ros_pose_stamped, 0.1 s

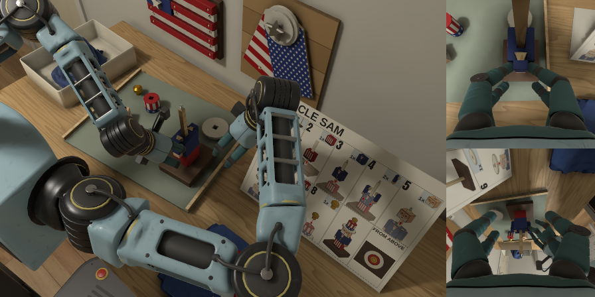R 402 -298 240, 6 36 -93, -99 17 0, 76, tips 19 -46 131, 19 46 131, -19 46 131, -19 -47 131. L 373 -125 135, 56 -1 -83, -4 -100 -1, 17, tips 19 16 132, 19 -17 132, -19 -28 131, -19 28 131. Base. Camera -70 -560 935, 51 32 -80, 53 -85 -1
right_pose: {position: {x: 0.4016, y: -0.2982, z: 0.2400}, orientation: {x: -0.634, y: 0.750, z: 0.121, w: 0.144}}
right_gripper: {position: 0.0757}
right_thumb: {thumb_x: 0.0186, thumb_y: -0.0459, thumb_z: 0.1312}
right_index: {index_x: 0.0186, index_y: 0.0460, index_z: 0.1310}
right_middle: {middle_x: -0.0186, middle_y: 0.0463, middle_z: 0.1311}
right_ring: {ring_x: -0.0186, ring_y: -0.0466, ring_z: 0.1314}
left_pose: {position: {x: 0.3725, y: -0.1249, z: 0.1346}, orientation: {x: 0.956, y: -0.019, z: 0.294, w: 0.002}}
left_gripper: {position: 0.0169}
left_thumb: {thumb_x: 0.0186, thumb_y: 0.0164, thumb_z: 0.1317}
left_index: {index_x: 0.0186, index_y: -0.0167, index_z: 0.1323}
left_middle: {middle_x: -0.0186, middle_y: -0.0283, middle_z: 0.1311}
left_ring: {ring_x: -0.0186, ring_y: 0.0280, ring_z: 0.1312}
base: {forward: 0.0000, left: 0.0000, turn_left: 0.000}

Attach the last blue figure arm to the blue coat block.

right_pose: {position: {x: 0.4016, y: -0.2982, z: 0.2399}, orientation: {x: -0.634, y: 0.750, z: 0.121, w: 0.144}}
right_gripper: {position: 0.0758}
right_thumb: {thumb_x: 0.0186, thumb_y: -0.0458, thumb_z: 0.1312}
right_index: {index_x: 0.0186, index_y: 0.0458, index_z: 0.1310}
right_middle: {middle_x: -0.0186, middle_y: 0.0461, middle_z: 0.1311}
right_ring: {ring_x: -0.0186, ring_y: -0.0463, ring_z: 0.1314}
left_pose: {position: {x: 0.3730, y: -0.1250, z: 0.1250}, orientation: {x: 0.955, y: -0.020, z: 0.297, w: -0.001}}
left_gripper: {position: 0.0021}
left_thumb: {thumb_x: 0.0186, thumb_y: 0.0073, thumb_z: 0.1288}
left_index: {index_x: 0.0186, index_y: -0.0032, index_z: 0.1274}
left_middle: {middle_x: -0.0186, middle_y: -0.0278, middle_z: 0.1311}
left_ring: {ring_x: -0.0186, ring_y: 0.0282, ring_z: 0.1312}
